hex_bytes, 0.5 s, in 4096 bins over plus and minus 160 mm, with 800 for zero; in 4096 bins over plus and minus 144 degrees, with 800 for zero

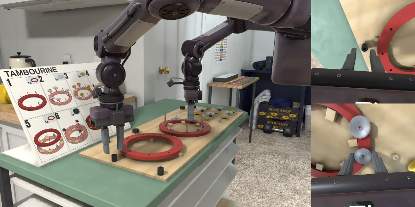R 148 299 1082, 1 100 0, 3 0 100, 39. L -119 282 697, 0 100 0, 83 0 55, 30. Base. Camera 334, 0 22 98, 100 0 0

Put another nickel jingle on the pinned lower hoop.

80A7F58027FF7FE800895800800800800800800BA2800800800
